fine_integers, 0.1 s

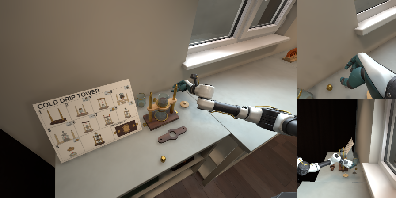R 548 -636 111, 82 0 -57, 0 -100 0, 17, tips 15 23 125, 15 67 126, 6 43 74, -10 40 66, -21 39 60. Base. Camera 535 63 662, 19 -70 -69, -96 -27 1
54835,-63573,11051,-27811,84,-14588,1693,1500,2317,12453,1513,6677,12557,614,4344,7411,-962,4000,6567,-2139,3927,5950,0,0,0

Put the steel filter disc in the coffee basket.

53592,-64056,7887,-27258,-1273,-14582,1612,1492,2559,12425,1531,6909,12543,596,4371,7412,-986,3999,6662,-2121,3974,5987,-2,-5,1
